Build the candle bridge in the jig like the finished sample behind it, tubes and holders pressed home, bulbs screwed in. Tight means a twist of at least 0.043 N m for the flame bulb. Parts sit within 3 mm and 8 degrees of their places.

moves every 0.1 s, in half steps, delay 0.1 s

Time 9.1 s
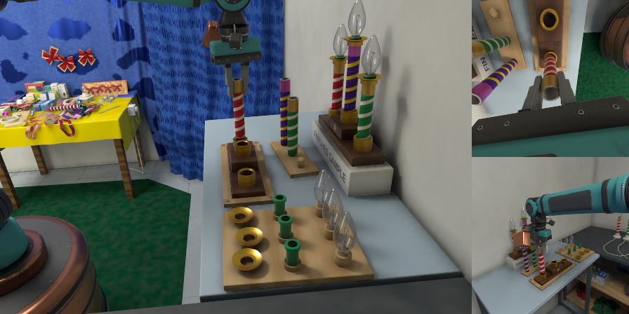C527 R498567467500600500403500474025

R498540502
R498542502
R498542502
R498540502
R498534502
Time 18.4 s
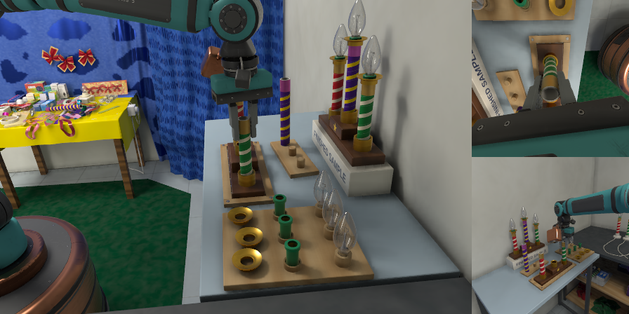C527 R501574423500600500404500473025

R498502502
R498502502500500500520
hold
hold
hold
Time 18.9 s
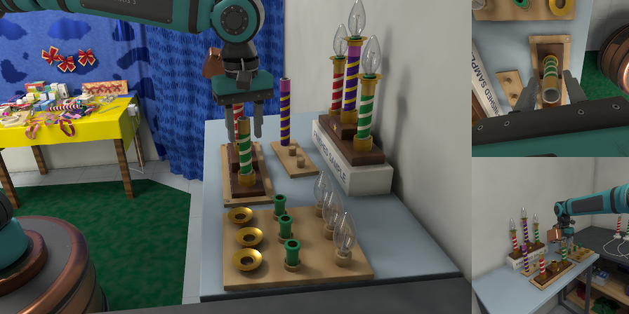C527 R501575423500600500404500473045

R498496502
R498482502
R498460502
R500426504
R501400506
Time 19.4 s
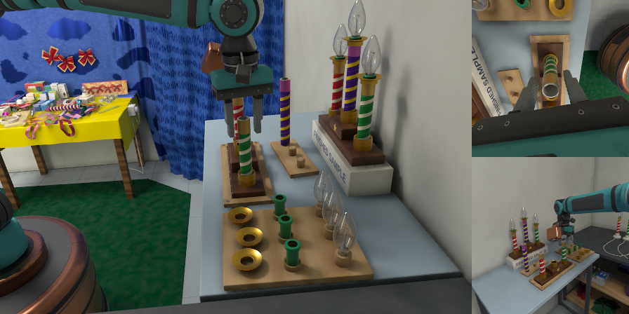C527 R501571423500600500404500473045

R506388517
R513392531
R523410553
R533432570
R543460589
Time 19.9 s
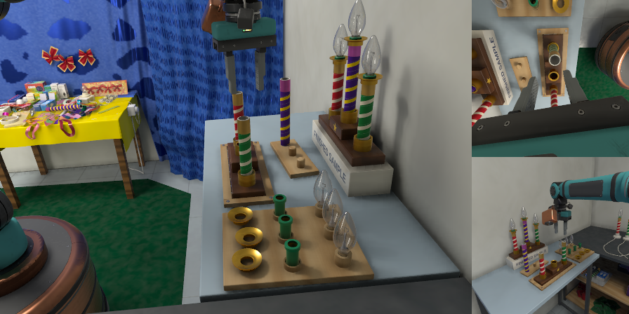C527 R504550428500600500404500473045

R552484604
R556504616
R560516621
R560522623
R560524623
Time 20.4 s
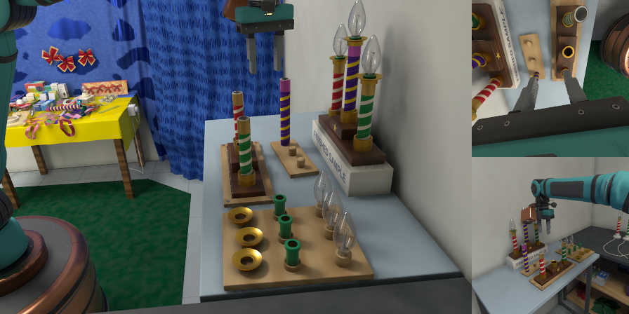C527 R516548450500600500404499473045

R558526619
R553528610
R540530584
R527528555
R513520529
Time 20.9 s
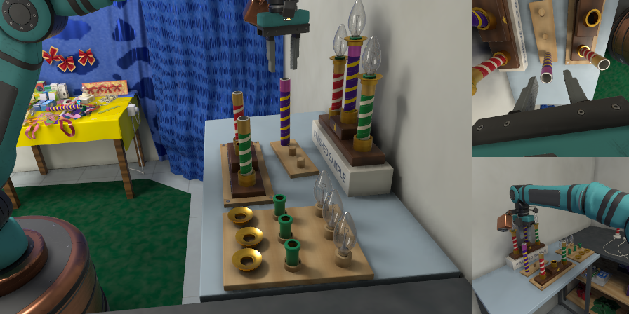C527 R527553472499600500404499473045

hold
R499504506
hold
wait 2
R498514502
R498530502
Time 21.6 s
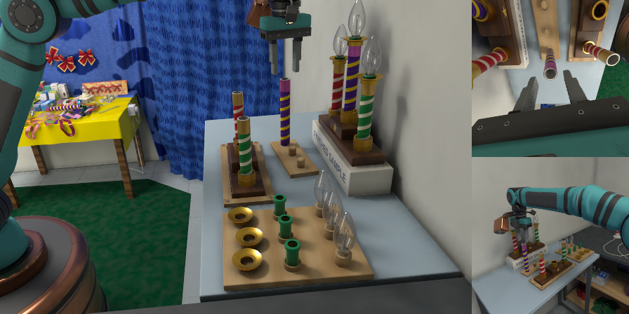C527 R528555474500600500404500473045

R498548502
R498560500500500500489
R496558500
R496550502
R496534502
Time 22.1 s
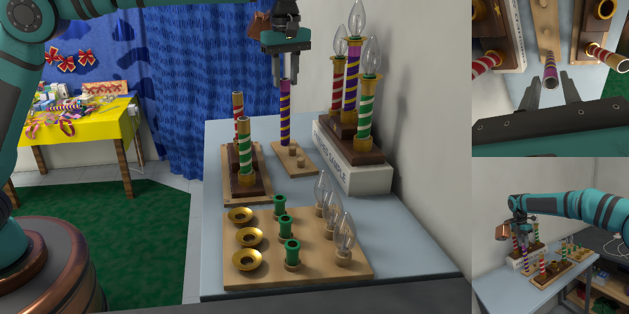C527 R528564474500600500404500473034

R498522502
hold
hold
hold
R498500502500500498466
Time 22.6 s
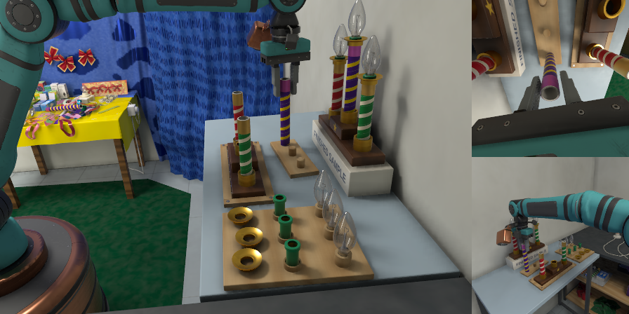C527 R528569474500600500404500473034

hold
hold
hold
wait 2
R498484502
R498466502
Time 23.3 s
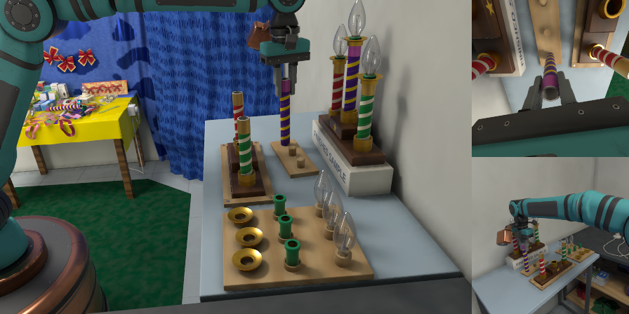C527 R528569474500600500404500473025

R496446502
R490436495
R474438477
R454444457
R432454435
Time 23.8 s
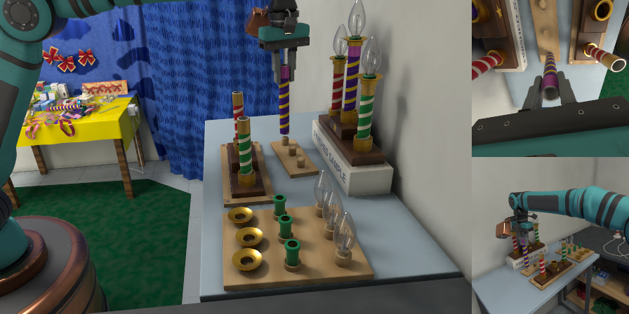C527 R527559473500600500404500473025

R418460421
R410466414
R409470412
R414476417
R421484426
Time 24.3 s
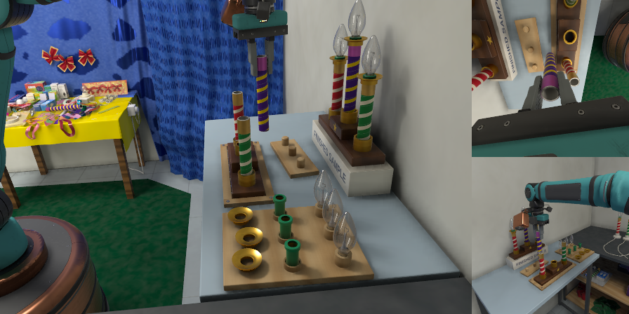C527 R511551457501600501404501473025

R441496446
R461506466
R480508484
hold
R496502500
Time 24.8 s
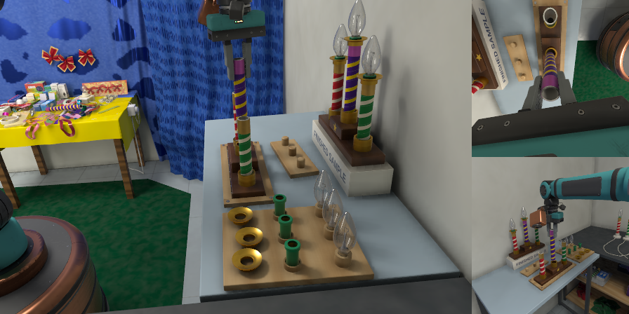C527 R500550445500600501404501473025

hold
hold
R498508502
R498514500
R498522500
R498528500
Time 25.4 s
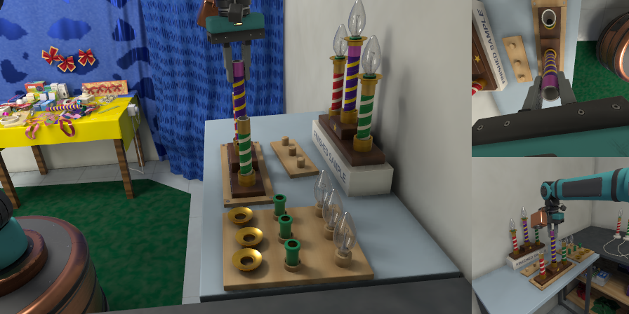C527 R500551445500600500404500473025

R498534502
R498538502
R498542502
R498542502
R498538502
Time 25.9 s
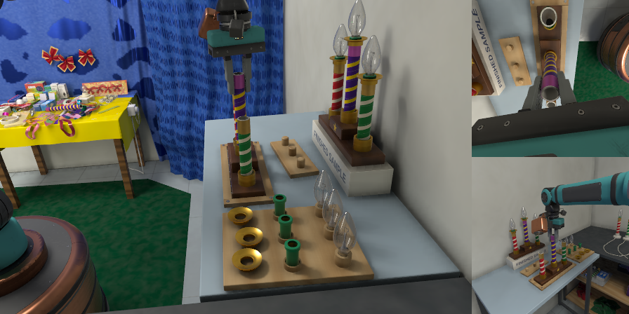C527 R500558445500600500404500473025

R498534502
R498534502
R500534502500500502500
hold
R498532502
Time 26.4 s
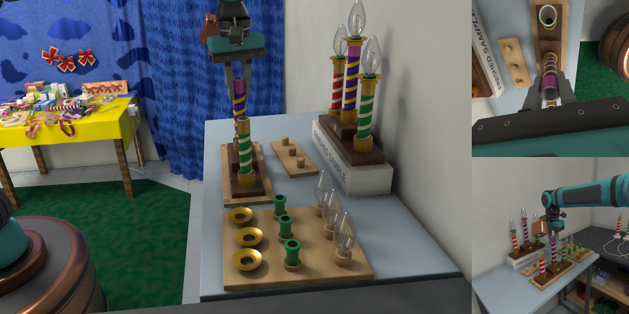C527 R500560445501600500403501474025

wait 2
R498518502
R498506502
R498504502
R496504502500500500520
hold
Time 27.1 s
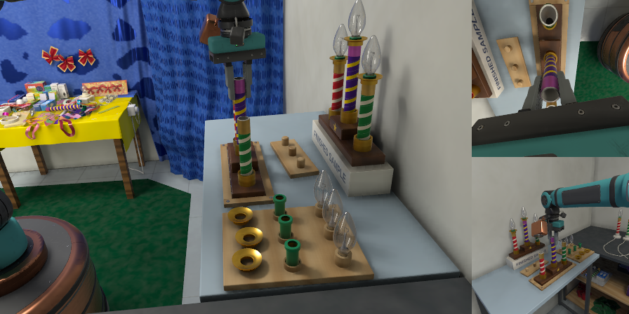C527 R500560445500600500404500474025

R496500502
hold
R498494502
R500482502500498500500
R500464502500496500500
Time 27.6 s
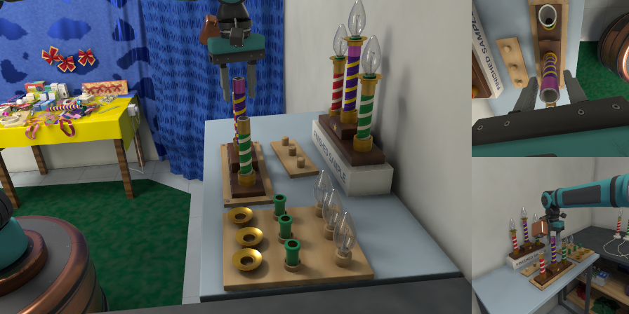C527 R499560445500600500404500474045

R500436496500490500500
R501414488500482500500
R505410472500478500500
R508424457498476500500
R513460433498476500500
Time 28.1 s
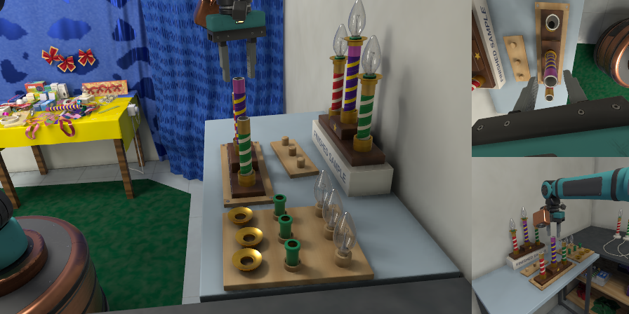C527 R500547443500600501406500465045

R517496413498474500518
R517528397500472500500
R511548389500468500500
R502558386500468500500
R492560385498470500500
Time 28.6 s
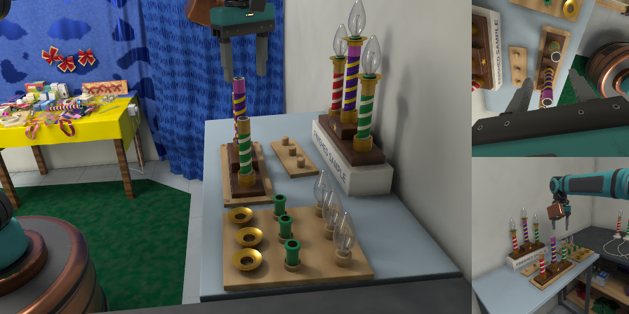C527 R504546425500600501415500448063

R479562387498474500500
R473566393498480500500
R469578406
R472592421500494500500
R476610439
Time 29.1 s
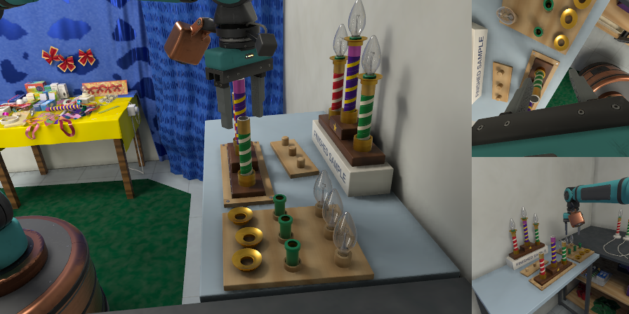C527 R500560401500600500425500433063

R482620458
R488624477
R493620489
R496600496
R496574500
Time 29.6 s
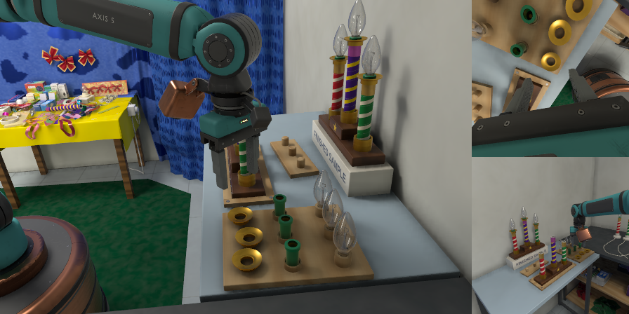C527 R497584392500600501426500432063

R496542502
R498518502
hold
hold
hold
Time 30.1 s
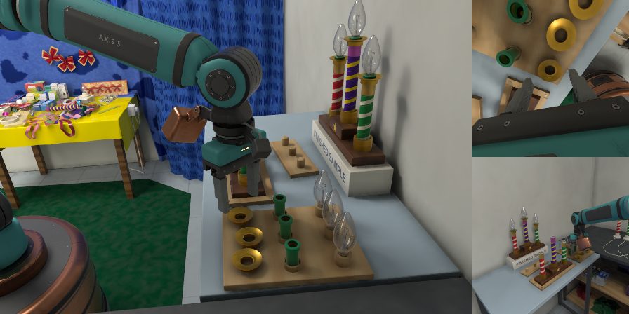C527 R497594392500600501426500433063

R498516502
R500532502498500500497
R500546502
R500548502
R498536502
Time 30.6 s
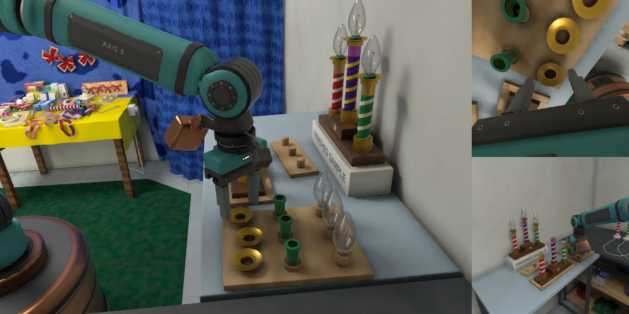C527 R497599392500600500426500433060

R498524502
R498512502
R498506502500500500497
hold
R498500500500500500497
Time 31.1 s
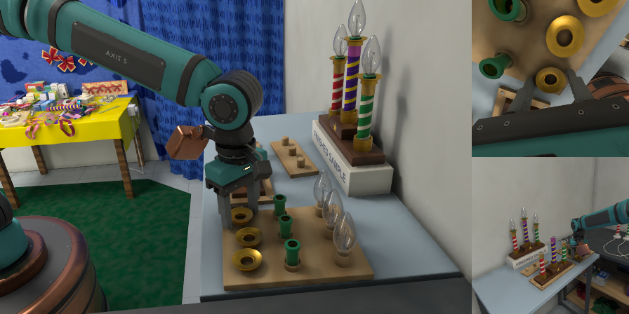C527 R497603392500600500426500433057

hold
R498500502500500500497
hold
R498500502500500500497
hold
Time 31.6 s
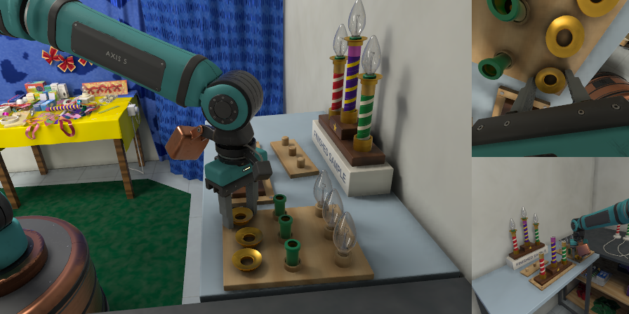C527 R497603392500600500426500433049

R500498502500500498497
hold
R498500502
R498500502500500500500
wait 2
R498484502
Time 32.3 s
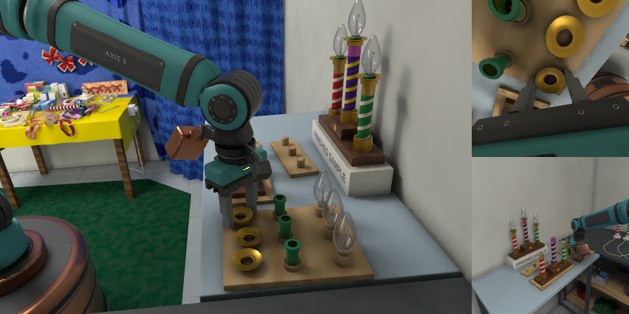C527 R497603392500600500426500433049

R495464506
R486436521
R474420540
R459414564
R447418581
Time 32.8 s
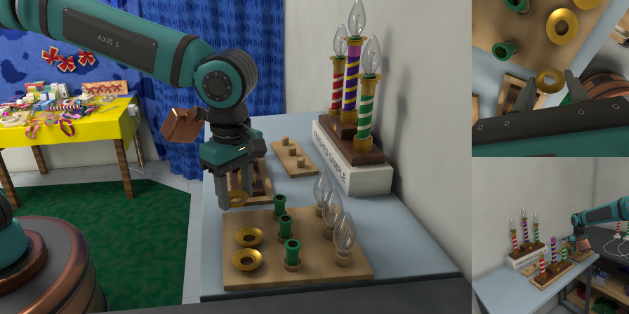C527 R495593396500600500426500433049

R438428594
R436436598
R439440604
R445442609
R458440614
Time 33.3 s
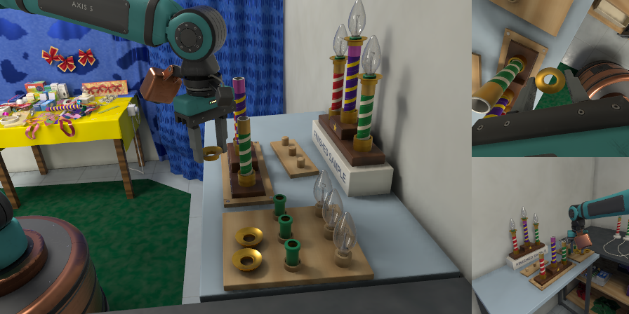C527 R483578415500600500426500433049

R474438616
R496438616
R516438614
R537440612
R549442610
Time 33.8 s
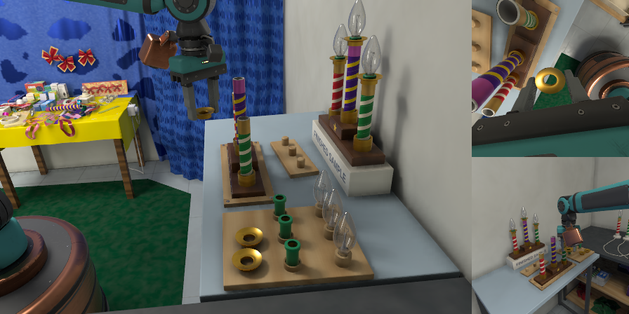C527 R481565439500600500426500433049

R559446607
R564448605
R562452599
R557460588
R541478567
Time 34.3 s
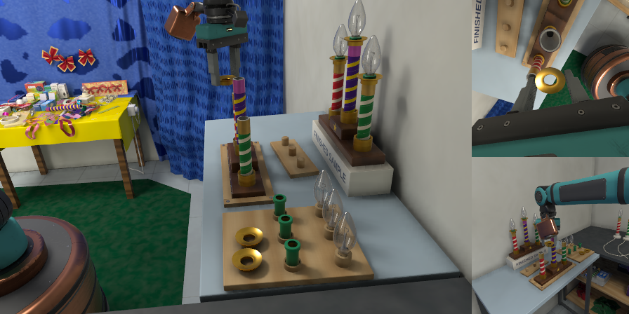C527 R493554460500600500426500433049

R526496545
R512504523
hold
hold
hold
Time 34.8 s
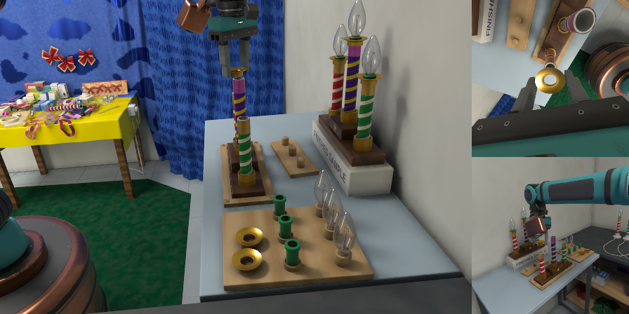C527 R498553467500600500426500433049

R498516502
R498530502
R498544502
R498548502
R498542502
R498536502
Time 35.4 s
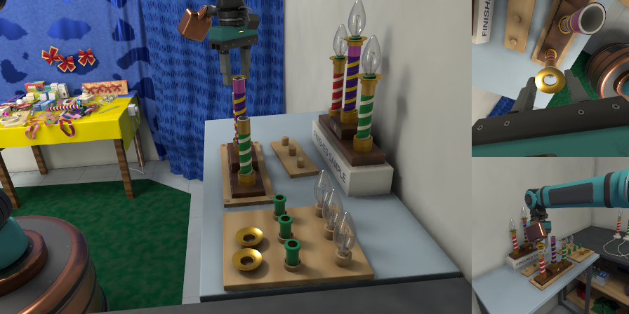C527 R498558467500600500426500433049

R498526502
R498522502
R498516502
R498512502
hold
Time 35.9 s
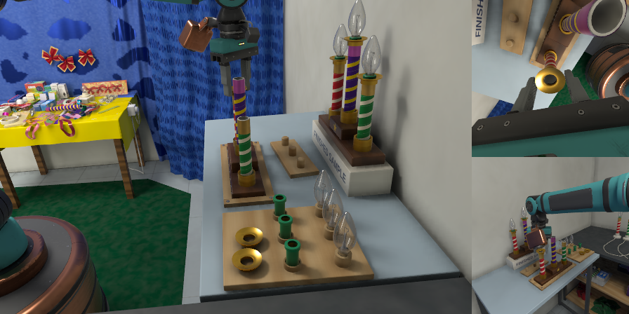C527 R498564467500600500426500433049

hold
hold
R498500502500500500514
hold
hold
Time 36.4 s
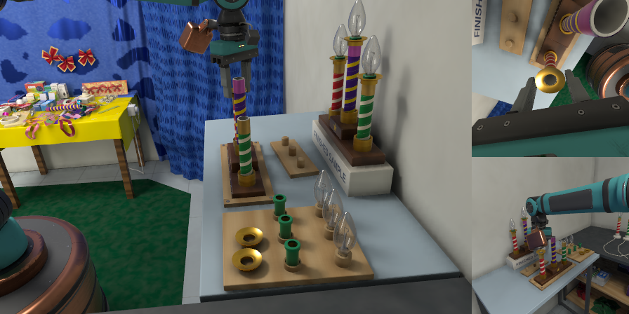C527 R498565467500600500426500433061

hold
R498498502
R498482502
R498460500
R499428490
R498404476500502500500
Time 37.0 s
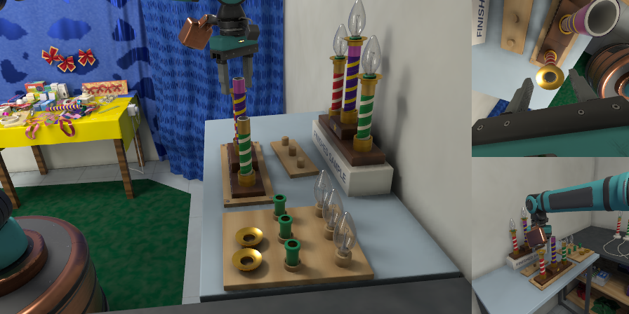C527 R498561467500600500426500433063

R499402448
R500416420500504500500
R501448392
R503476374498504500500
R502500363498504500500
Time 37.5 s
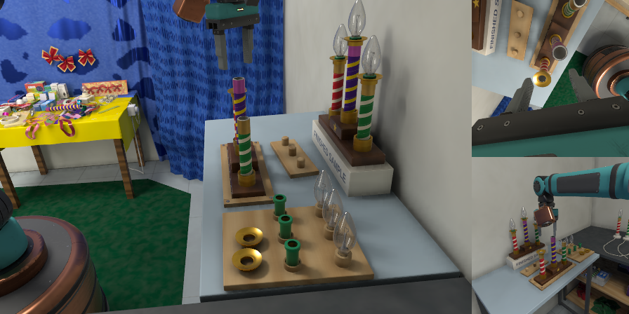C527 R499544453500600501425501434063

R502514360
R500520359498504500500
R502522360
R502522360498504500500
R502522360500504500500
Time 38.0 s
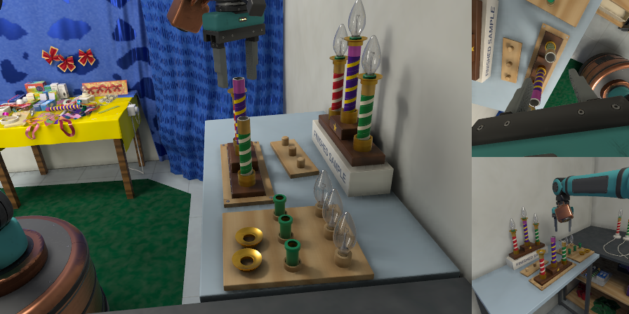C527 R500547423500600500423500436063

R500522359500504500500
R500526359498504500500
R502534363498504500500
R501546369498504500500
R502572386498504500500
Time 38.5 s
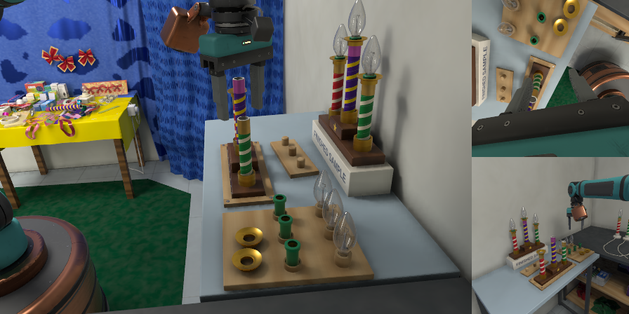C527 R500553394500600501422500438063

R500594403
R499616434498504500500
R498630458
R498634480500504500500
R497630492
